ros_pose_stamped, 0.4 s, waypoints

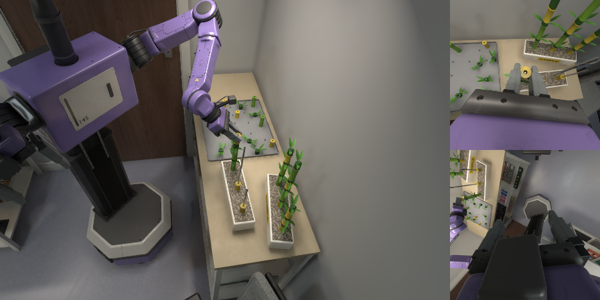R 401 -292 526, 14 26 -96, -17 -94 -28, 94. L 533 261 271, 61 36 -71, 51 -86 0, 21. Base. Camera 856 -340 1014, -33 54 -77, 81 59 6
right_pose: {position: {x: 0.4013, y: -0.2920, z: 0.5260}, orientation: {x: -0.984, y: 0.095, z: -0.058, w: 0.138}}
right_gripper: {position: 0.0940}
left_pose: {position: {x: 0.5330, y: 0.2608, z: 0.2705}, orientation: {x: -0.891, y: -0.245, z: -0.369, w: 0.102}}
left_gripper: {position: 0.0210}
base: {forward: 0.0000, left: 0.0000, turn_left: 0.000}

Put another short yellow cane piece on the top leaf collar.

right_pose: {position: {x: 0.4014, y: -0.2920, z: 0.5261}, orientation: {x: -0.984, y: 0.095, z: -0.058, w: 0.138}}
left_pose: {position: {x: 0.5332, y: 0.2609, z: 0.2546}, orientation: {x: -0.891, y: -0.246, z: -0.368, w: 0.099}}
left_gripper: {position: 0.0360}
base: {forward: 0.0002, left: 0.0000, turn_left: 0.000}
